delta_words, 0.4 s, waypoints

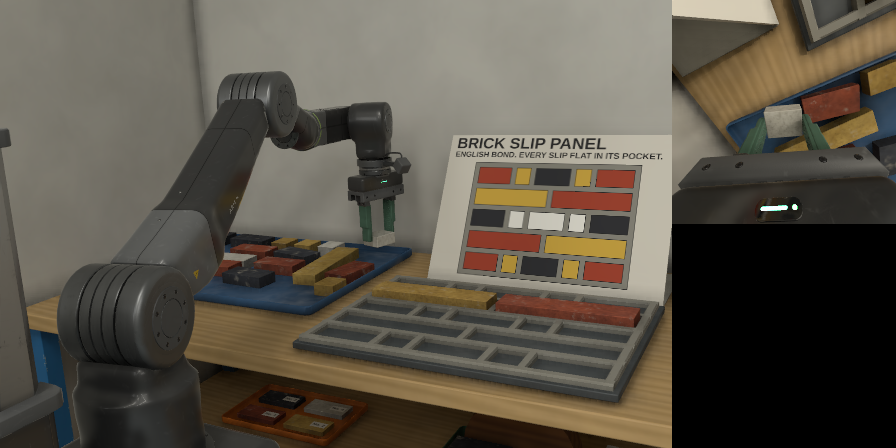R 63 359 1518, 0 100 0, -76 0 -64, 49. Base. Camera 440, -1 22 98, 100 6 0

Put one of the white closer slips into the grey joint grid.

R right 39 up 15 near 139 ccw 6 close 10 B500500500
